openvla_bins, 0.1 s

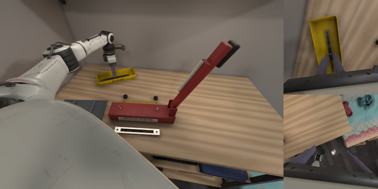R 518 140 243, 0 70 72, 77 46 -45, 128. L -201 -148 801, -3 63 77, 34 74 -59, 23. Base. Head 40 46. Camera 518, 0 -70 -72

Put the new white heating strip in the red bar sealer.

128 128 128 128 128 128 255 122 133 114 127 130 130 64 128 128 128 128 128
